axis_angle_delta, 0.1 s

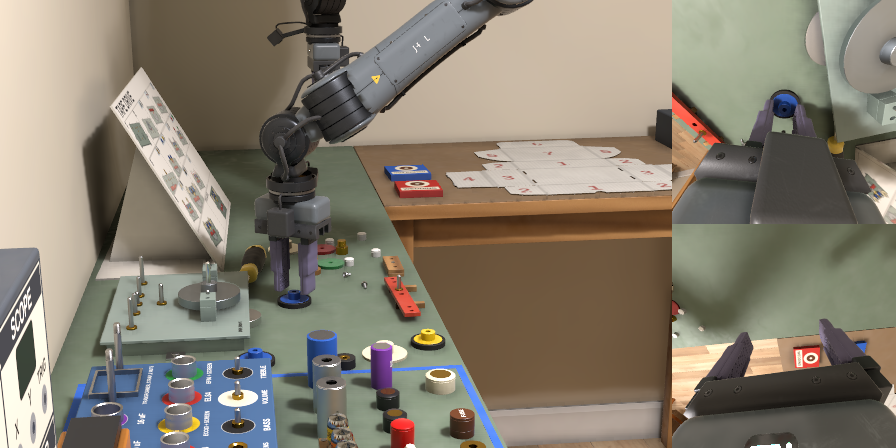R 138 -223 179, 1 3 -100, 6 -100 -2, 94. L 219 337 32, 0 0 -100, 87 -49 0, 30. Base. Camera 267 1793 526, -7 -96 -27, -100 8 -2

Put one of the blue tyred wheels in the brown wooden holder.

right position: 0.0 0.0 0.0
left position: 0.0 0.0 -0.9; rotation: 0.24 -0.97 0.09 0.1
